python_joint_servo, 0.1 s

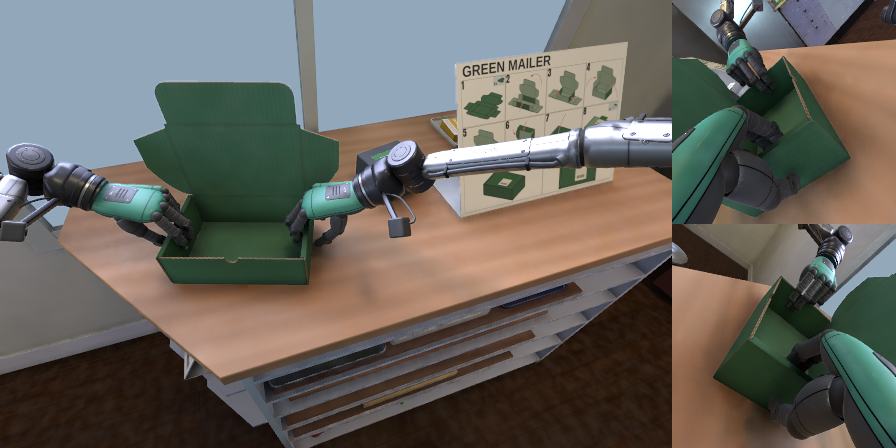R joints 101 27 -123 86 -14 28 93, 483 43 45, 4 29 -96, 2 96 29, 18, tips 15 33 122, 21 66 125, 6 67 126, -10 41 57, -22 41 51. L joints 36 47 -19 73 104 -92 -87, 479 289 44, 5 -30 -95, 3 95 -30, 13, tips 15 -33 124, 24 -61 125, 6 -61 126, -10 -39 61, -22 -39 59. Torso joints 290. Base. Head 0 42. Camera 111 -2 476, 69 0 -72, 0 -100 0
right.servo_j([1.769, 0.471, -2.151, 1.507, -0.241, 0.481, 1.622])
right.gripper.move(0.018)
right.move_thumb(0.015, 0.033, 0.122)
right.move_index(0.021, 0.066, 0.125)
right.move_middle(0.006, 0.067, 0.126)
right.move_ring(-0.010, 0.041, 0.057)
right.move_little(-0.022, 0.041, 0.051)
left.servo_j([0.624, 0.817, -0.329, 1.282, 1.821, -1.613, -1.523])
left.gripper.move(0.013)
left.move_thumb(0.015, -0.033, 0.124)
left.move_index(0.024, -0.061, 0.125)
left.move_middle(0.006, -0.061, 0.126)
left.move_ring(-0.010, -0.039, 0.061)
left.move_little(-0.022, -0.039, 0.059)
torso.move(0.290)
base.move(0.000, 0.000, 0.000)
head.move(-0.001, 0.733)

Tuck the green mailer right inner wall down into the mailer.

right.servo_j([1.813, 0.455, -2.159, 1.501, -0.227, 0.535, 1.670])
right.gripper.move(0.026)
right.move_thumb(0.015, 0.028, 0.124)
right.move_index(0.023, 0.068, 0.125)
right.move_middle(0.006, 0.068, 0.126)
right.move_ring(-0.011, 0.042, 0.068)
right.move_little(-0.021, 0.040, 0.057)
left.servo_j([0.645, 0.794, -0.366, 1.246, 1.792, -1.627, -1.512])
left.gripper.move(0.010)
left.move_thumb(0.015, -0.037, 0.124)
left.move_index(0.024, -0.063, 0.125)
left.move_middle(0.006, -0.062, 0.126)
left.move_ring(-0.011, -0.041, 0.066)
left.move_little(-0.022, -0.039, 0.060)
torso.move(0.289)
base.move(0.000, 0.000, 0.001)
head.move(-0.002, 0.731)
